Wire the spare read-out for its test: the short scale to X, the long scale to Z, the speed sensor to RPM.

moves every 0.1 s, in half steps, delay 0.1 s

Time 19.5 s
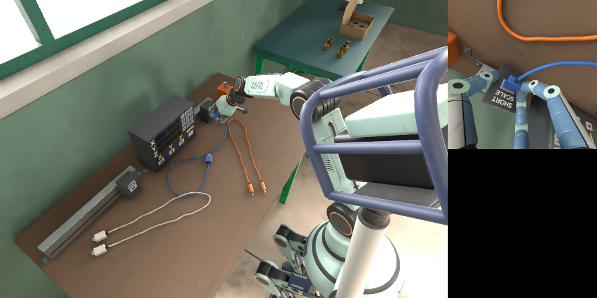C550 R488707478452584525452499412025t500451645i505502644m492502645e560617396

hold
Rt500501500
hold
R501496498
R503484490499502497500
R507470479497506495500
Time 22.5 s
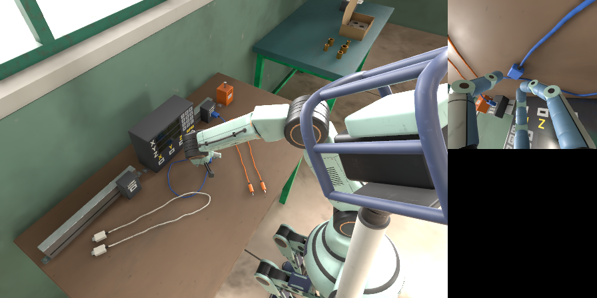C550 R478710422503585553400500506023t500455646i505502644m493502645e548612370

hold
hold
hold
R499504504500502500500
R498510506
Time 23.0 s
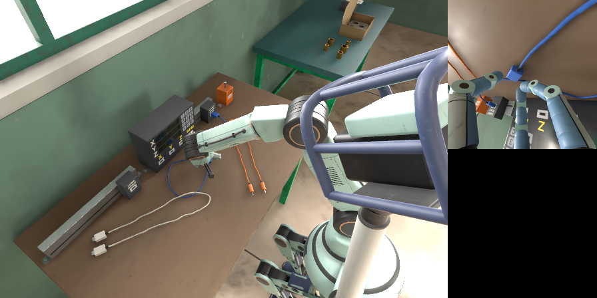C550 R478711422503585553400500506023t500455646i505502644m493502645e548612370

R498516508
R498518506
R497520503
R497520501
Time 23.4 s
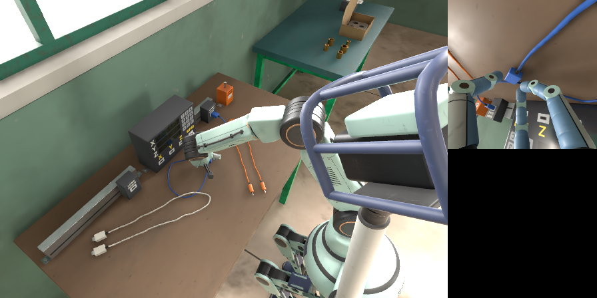C550 R477713423504585553400500507023t500455646i505502644m493502645e546614371

R500518500
R500512500
R500508500
Rt500500501
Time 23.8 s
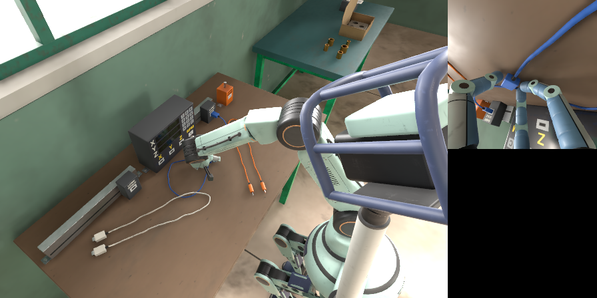C550 R477717423504585553400500507022t500455646i505502644m493502645e544615371

hold
Rt500501501
Rt500504500i500501503m503501501
Rt500505500
Ri499501503m504500501
Rt500505500
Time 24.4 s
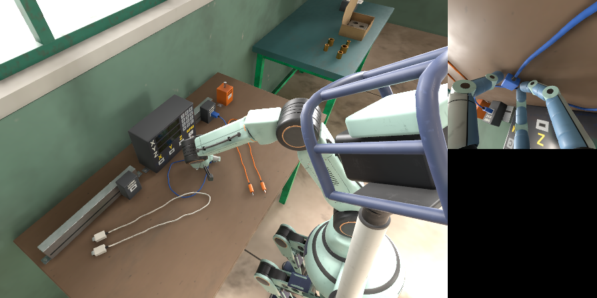C550 R477717423504585553400501506022t500456647i504501645m492502647e544615371

Rt500505500
Rt500505500i500501501
Rt500505500
Rt500505500
Rt500506500
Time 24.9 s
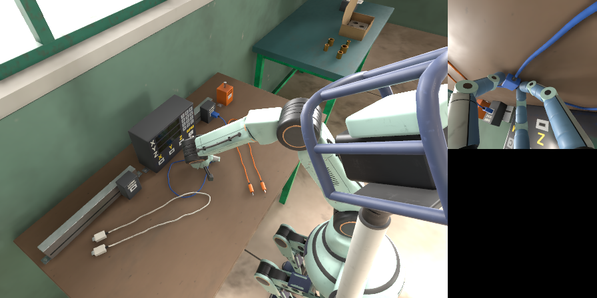C550 R477716423504585553400501507020t500459647i503501646m491503649e544615371

hold
Rt500506499
Rt500507499
hold
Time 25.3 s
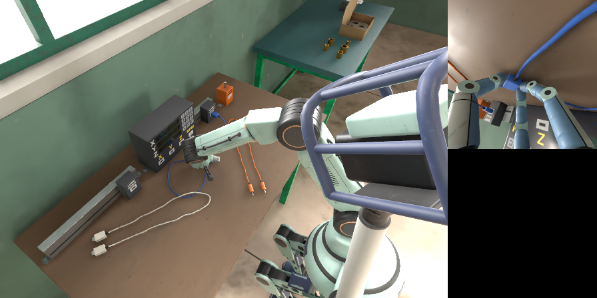C550 R477716423504585553400501507018t500461647i503502646m491503649e544615371

hold
Rt500515496i483491488m523489485
Rt500530487i468482469m538481465
Rt500540478i460477449m545477445
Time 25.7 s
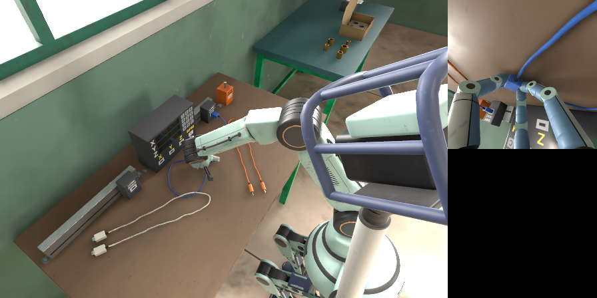C550 R477717423504585553400501507015t500465647i503501646m492502648e544615371

Ri460479451m544478447
hold
Rt500537480i461478451m545478447
hold
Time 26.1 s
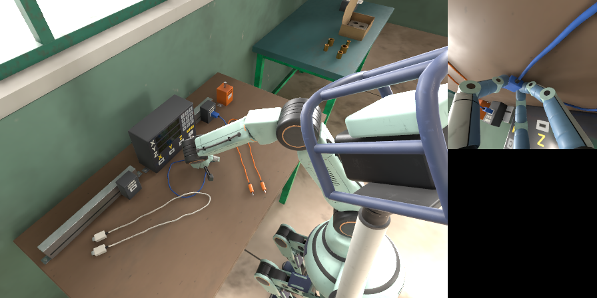C550 R477717423504585553400501507011t500468645i501501645m493501647e544615371

hold
R496488499501498503500
R495470496501494503500
R495458490499486502500t500535483i462478455m543478451
R490458484499476502500t500529487i466480464m540480460
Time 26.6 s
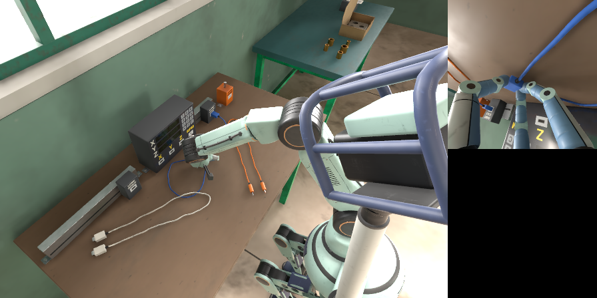C550 R477714423503584554400500504011t500468645i501501645m493501648e546614371

R484466478499468502500t500526489i469482469m537482465
R479474474500466500500
R476482471502466501500
R474490470502466501500
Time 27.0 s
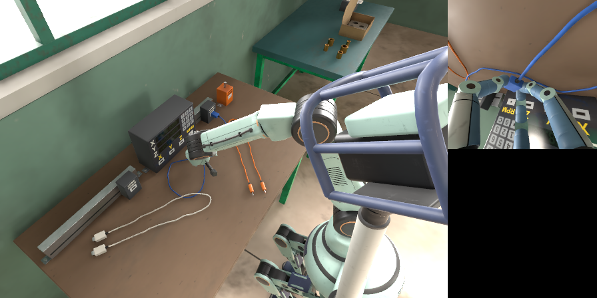C550 R473706418490585552402499483012t500467645i502501645m493501648e552609368

R476496471500466500500t500527489
R478498472499464502500
R478500472499466502500
R476502471500466500500
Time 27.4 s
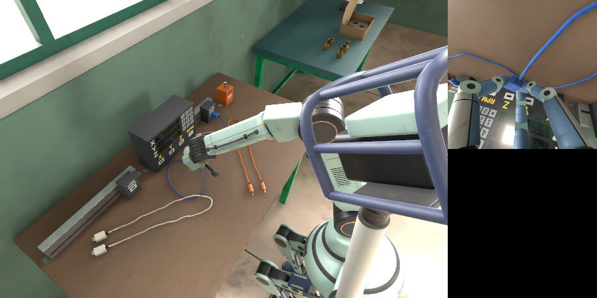C550 R467705412476584549409499458012t500467645i502501645m493501648e555607366

R476508471500466500500
R477510474499464502500
R475512475499464502500
R471516478500468500500
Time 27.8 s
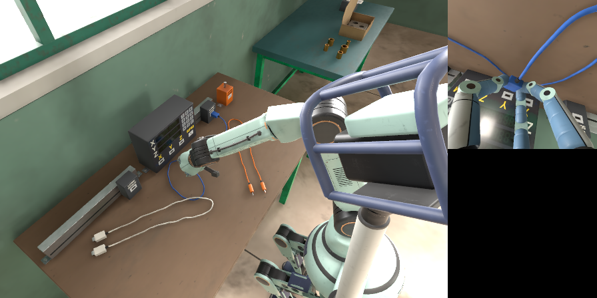C550 R462706405464584541424499435012t500467645i502501645m493501648e556606366

R470518484500470500500
R469518492499474502500
R472514501499480502500
R477512505500486500500
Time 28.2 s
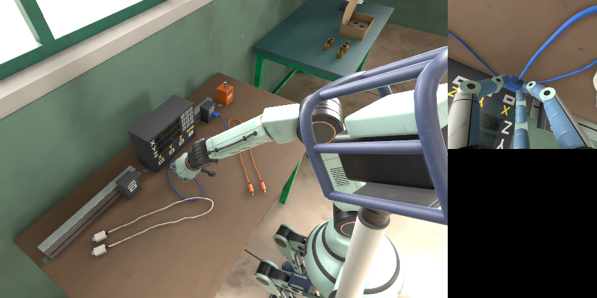C550 R455710401455584532440498420012t500467645i502501645m493501648e553608367

R483508507500492500500
R487504506
R492504504
hold
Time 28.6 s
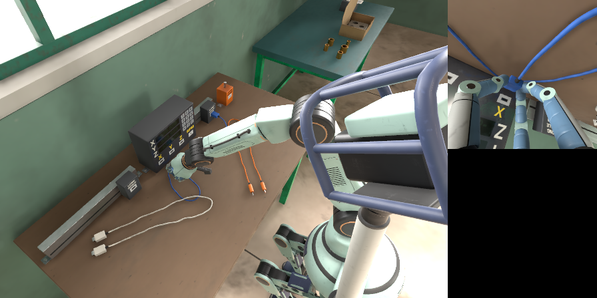C550 R451712403453584528446498416012t500467645i502501645m493501648e550610368

hold
hold
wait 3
R491490501
R482480505
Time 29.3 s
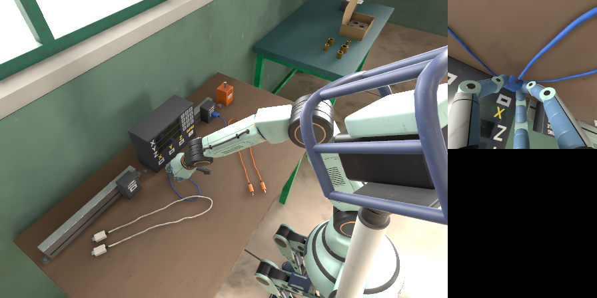C550 R450712403453584528446498416012t500467645i502501645m493501648e550611369

R477478507
R477482507
R478488510
R482496511
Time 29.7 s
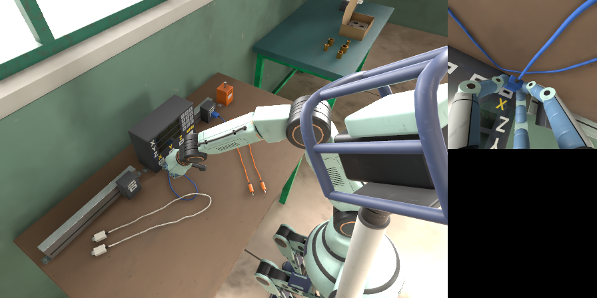C550 R446708404453584528446498416012t500467645i502501645m493501648e549611369

R486500510
R489500507
R492498506
R492500506
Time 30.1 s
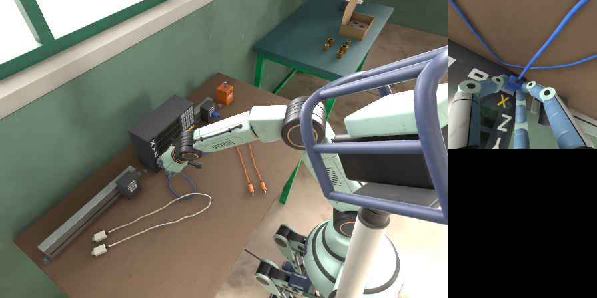C550 R443707406453584528446498416012t500467645i502501645m493501648e546613370

R491500508
R489500507
R489500507500500500500t500531486i466480463m540480459
R489500507t500534483i463479457m543479453
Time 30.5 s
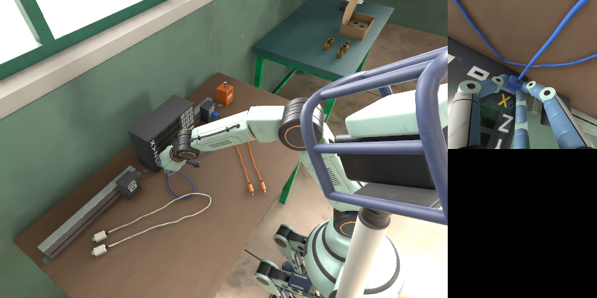C550 R441707407453584528446498416012t500467645i502501645m493501648e545614370

R489500507t500538480i461478451m545477447
R489500509
R489500507
R492500506
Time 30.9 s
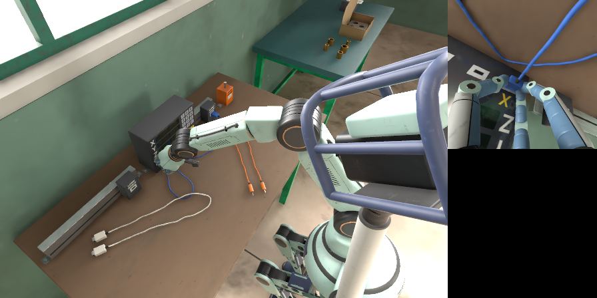C550 R440707408454584528446498416011t500468645i502501645m493501647e544615371

R489500507t500537480
R489500509
hold
hold
hold
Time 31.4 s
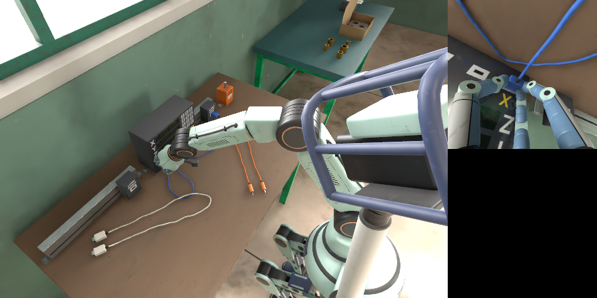C550 R440707408454584528445498416011t500468645i502501645m494501647e544616371

R494500504
R497500501
R503500499
R503500497
hold
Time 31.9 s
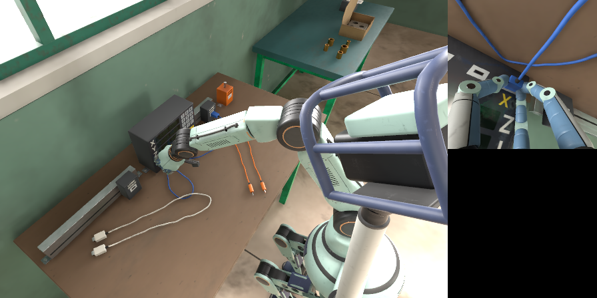C550 R440707408453584528446498416011t500468645i502501645m493501648e544615370

R503498499m545477446
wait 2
Rt500498499i486492487m520491484
Rt500478499i501500497m504501495
Rt500472498m505501495
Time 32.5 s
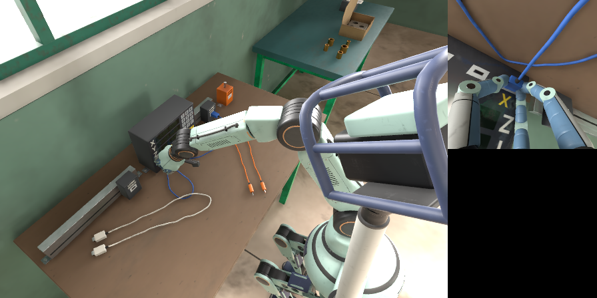C550 R440707407453584528446498416012t500467645i502501645m493501648e544615370

Rt500475498i499502499
R502500501t500499501
Rt500512502
Rt500514503
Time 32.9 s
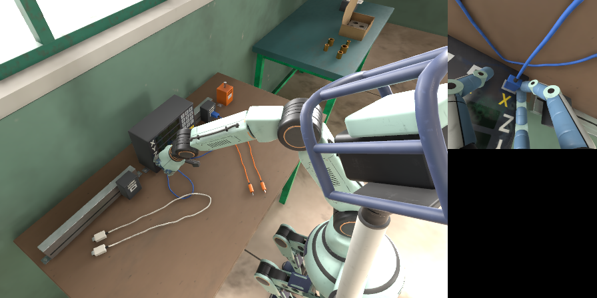C550 R441707407453584528446498416033t500440644i505501644m493502645e545615370

Rt500508502
hold
hold
Rt500501500
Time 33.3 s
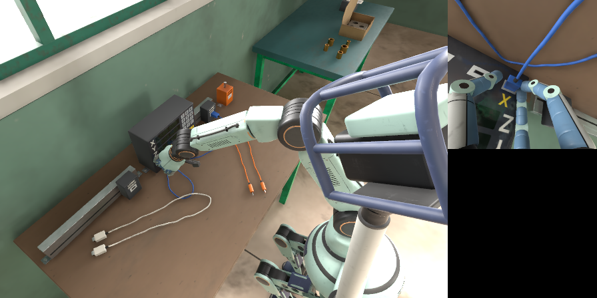C550 R441707407453584528446498416023t500455647i505502644m493502645e545615370

hold
R501498498
R501484490
R501470477500498500500
R493464456501490498500
R481466435501482498500
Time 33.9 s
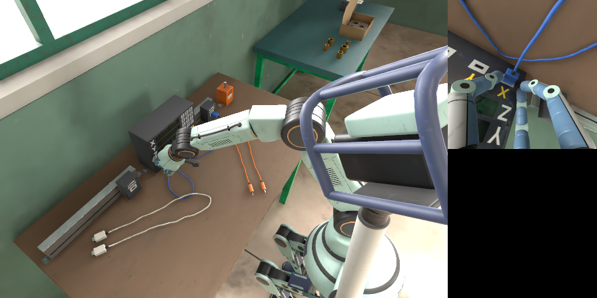C550 R440702402453584527449499414023t500455647i506502644m493502645e547612368

R471474421500476500500
R463484414500472500500
R458494415498468499500
R458496417498466499500
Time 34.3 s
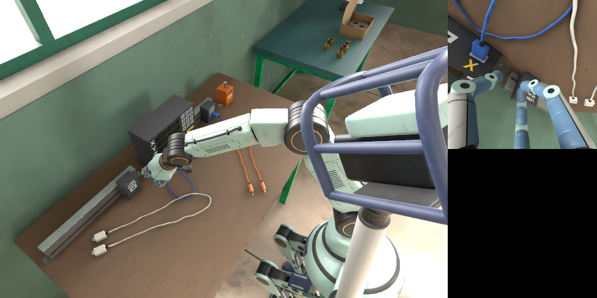C550 R434698386449584519464499407023t500455647i506502644m493502645e546612365

R459498419500466500500
R459498419500466500500
R458498421500466500500
R460498422500466500500
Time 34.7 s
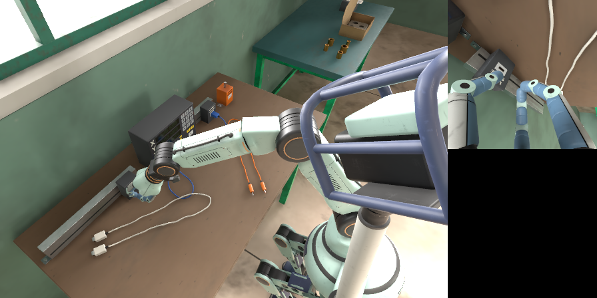C550 R425697367447584505489499401023t500455647i506502644m493502645e541615362

R460498422500466500500
R458498421500466500500
R457500421500466500500
R457502419500466500500
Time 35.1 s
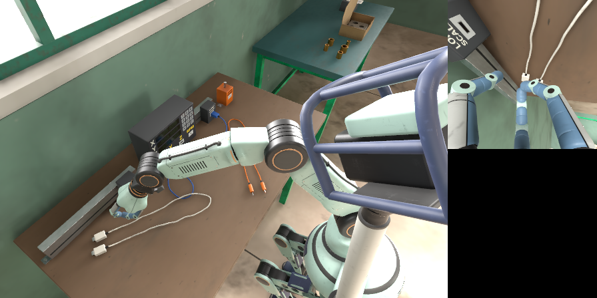C550 R416697350448585492515500401023t500455647i506502644m493502645e534621358

R456510416500468500500
R458520421500470500500
R467536434498476499500
R475546454497480501500
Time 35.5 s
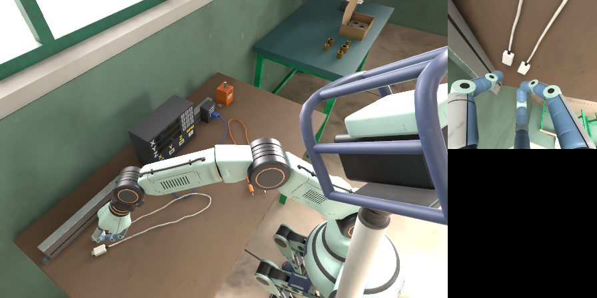C550 R407700332451585480538500407023t500455647i506502644m493502645e524631353

R485544474499486502500
R494536487500492500500
R497526495500496500500
R498516499
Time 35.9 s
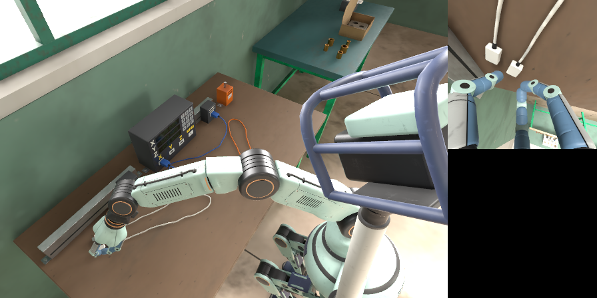C550 R404709326454585476546500411023t500455647i506502644m493502645e519639350

R500510500
hold
hold
hold
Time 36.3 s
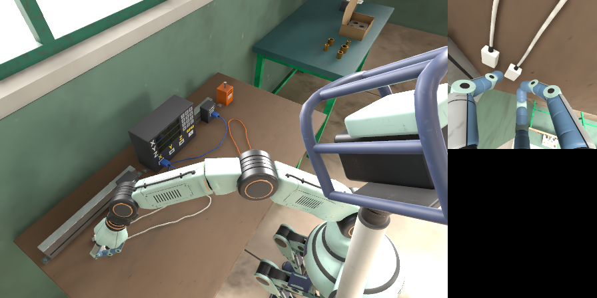C550 R404711326453585476546500411023t500455647i506502644m493502645e518640350

R497504501
R497510501
R497516501499500502500
R498518499
R498520499
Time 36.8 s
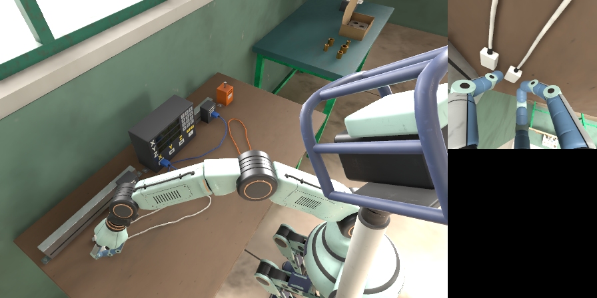C550 R404713326453585475546500411023t500455647i506502644m493502645e518641350

R498520499
R500518500
R500514500
R500510500
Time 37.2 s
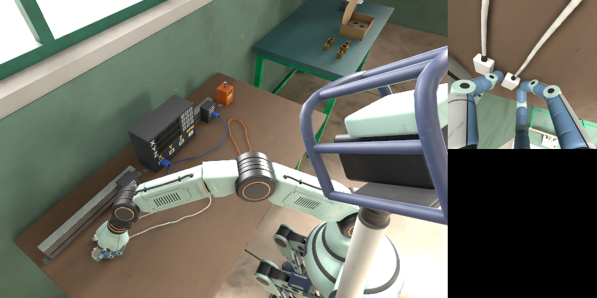C550 R403716326452584475546500411022t500455647i505501644m493502645e517642350

hold
hold
Rt500505500i499501502m503500501
hold
hold
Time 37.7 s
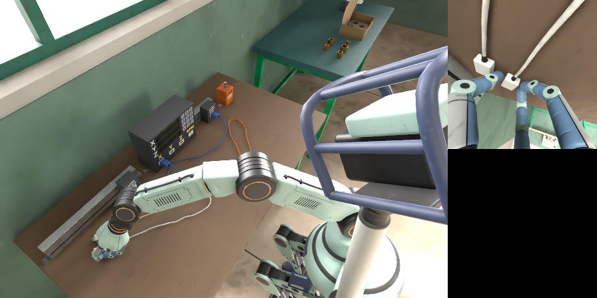C550 R403716326452584476546501411022t500457647i504502645m492503647e517642350

Rt500505500m505499499
Rt500505500i500500501
Rt500505500
Rt500505500
Rt500505500
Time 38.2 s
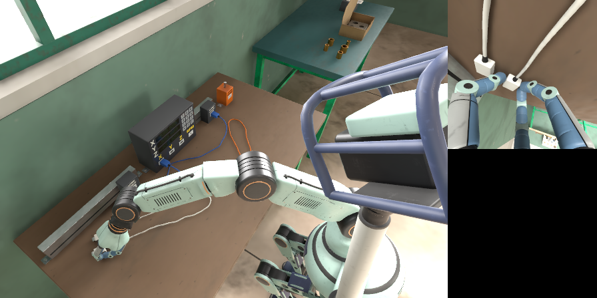C550 R403716326452584476546501411019t500461647i504502646m491503648e517642350

Rt500506500
Rt500506500
Rt500506499
Rt500516495i484491488m522489486
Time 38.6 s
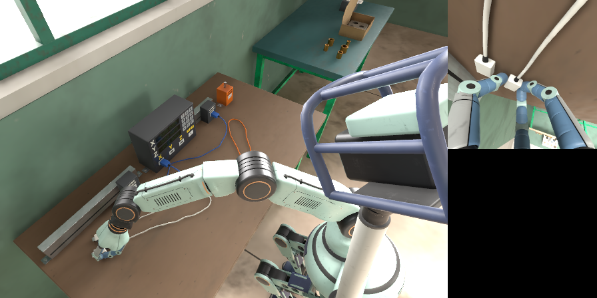C550 R403716327452584476546501411017t500464647i504502646m491503648e517642350

Rt500531486i469482469m537480466
Rt500540478i461478451m544476447
hold
Ri461478453
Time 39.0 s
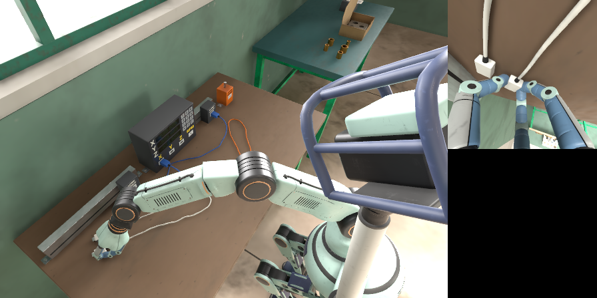C550 R403717327452584476546501411012t500467646i503501645m494501647e517642350

hold
R503500499
R504482501499502497500
R510462509498510499500t500536481i462478456m542478451
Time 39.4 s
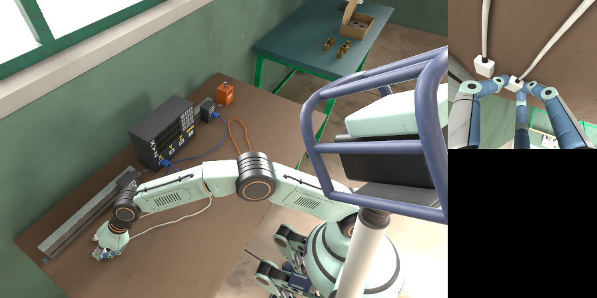C550 R404716326453585476546500411011t500468645i502502645m494501647e517642350

R522452524500520500500t500531486i466480465m538480461
R530458537500528500500t500527489i470482471m535482467
R534472543500532500500t500529487i468481467m537481463
R538482546500536500500
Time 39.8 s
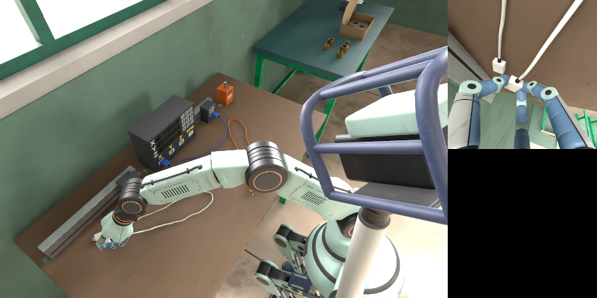C550 R408708333449584484531500405012t500468645i503501645m494502647e523633352

R538488544501536498500t500533484i465480461m540479457
R534494543501536498500t500536481i462478456m542478451
R532496542500536500500t500538479i461478452m543477447
R533498540500536500500
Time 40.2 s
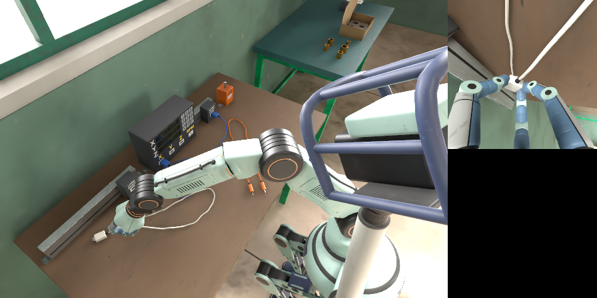C550 R416705343447585498504500400011t500468645i502502645m494502647e530624354

R535502541501536498500t500536481i462478456m542478451
R532504542503536499500
R532504542502536501500t500532484i465479462m540479457
R534506543500538500500t500529487i468481467m537481463
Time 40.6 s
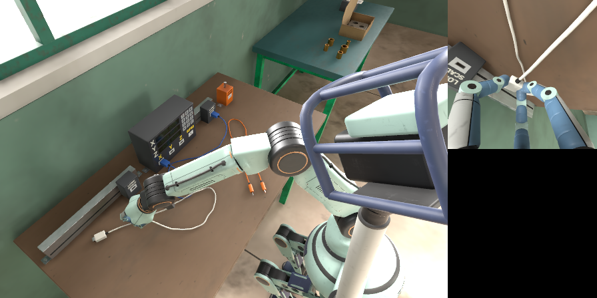C550 R423706353448584513477501403011t500468645i502502645m494502647e535619355

R535510547500538500500t500527488i469482470m535482466
R531512548500534500500
R522514547501530498500
R511516544501524498500
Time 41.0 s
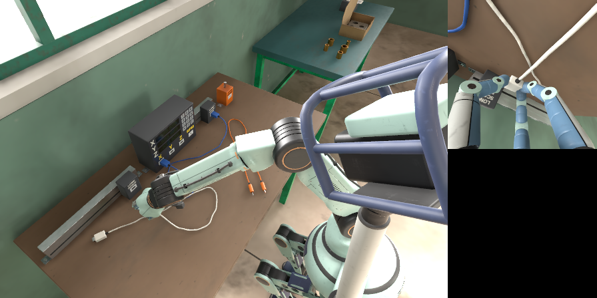C550 R431708363453584526453500412012t500468645i502502645m493502647e538617356

R498516537500518500500
R491514527500512500500
R489510515
R491506508502502501500
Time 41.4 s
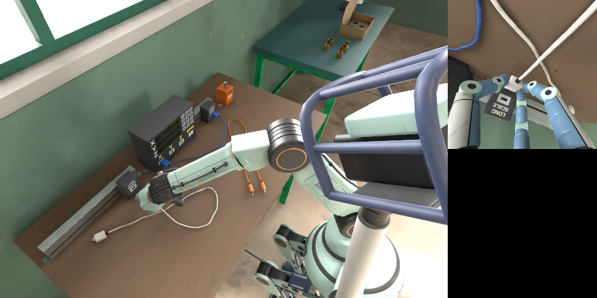C550 R430711371457585531442500418012t500468645i502502645m493502647e536619357

hold
R497500501
hold
hold
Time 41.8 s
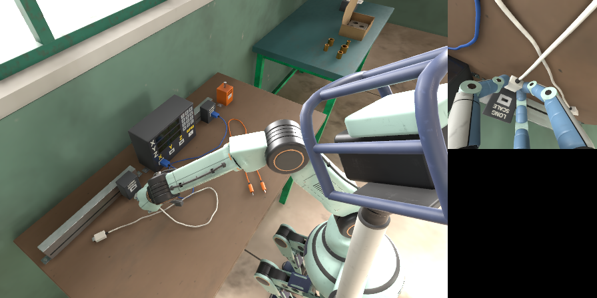C550 R429712371456584532442501419012t500468645i502502645m493502647e534620357

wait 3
R492490504498498499500
R485482508497496501500
R480480508499494504500
R480482510499494504500
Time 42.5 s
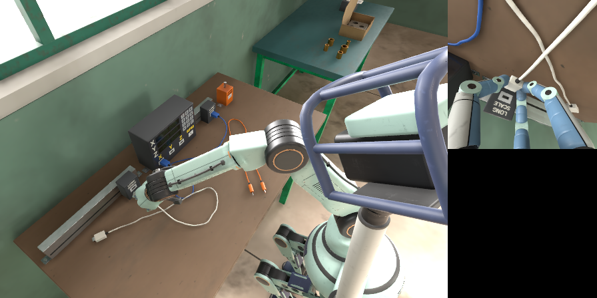C550 R427710372456584530443500418012t500468645i502502645m493502647e534621358

R482490511
R484496511
R487500508
R489500507
